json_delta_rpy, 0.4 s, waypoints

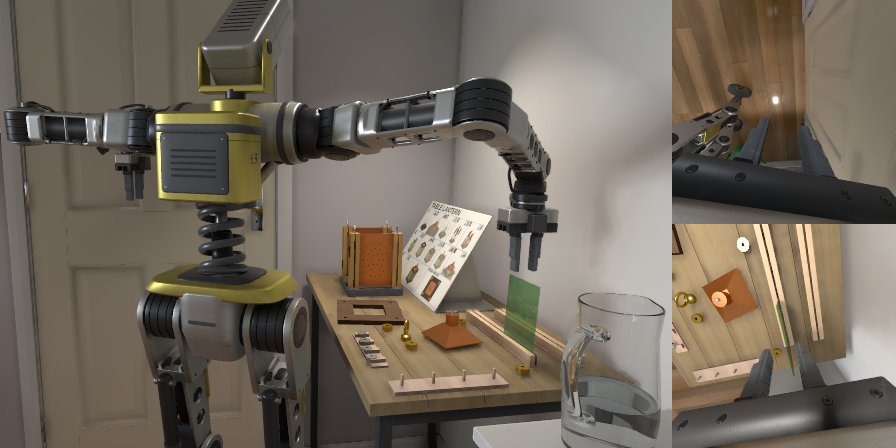R 170 -599 976, 0 0 -100, 43 -90 0, 31. L 297 455 1071, 0 0 -100, 99 13 0, 39. Base. Camera -884 -468 1199, 96 26 -14, 26 -97 2

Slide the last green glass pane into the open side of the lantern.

{"right": {"position": {"x": -0.5, "y": 1.2, "z": -67.6}}}
